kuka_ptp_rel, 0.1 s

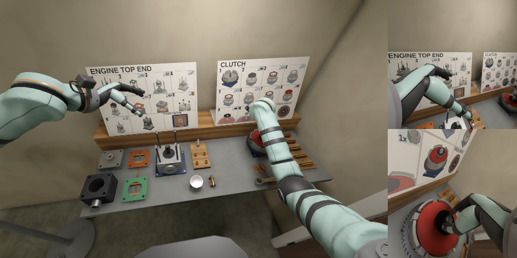R joints 36 22 4 81 33 -136 124, 524 -423 932, 0 0 -100, 11 -99 0, 11, tips 13 22 104, 13 55 105, 6 38 53. L joints 58 65 -36 124 80 -61 108, 479 89 1195, 6 -78 -62, -100 -4 -4, 81, tips 13 10 103, 18 -89 104, 3 -89 105. Torso joints 316. Base. Camera 107 -11 1447, 69 -11 -71, -14 -99 1

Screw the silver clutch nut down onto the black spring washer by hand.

R: PTP_REL {A1 -2.93, A2 5.57, A3 -3.52, A4 3.83, A5 4.14, A6 7.90, A7 -9.25}
R: GRIP(15.1)
L: PTP_REL {A1 0.05, A2 0.01, A3 0.01, A4 -0.06, A5 0.09, A6 0.00, A7 -0.05}
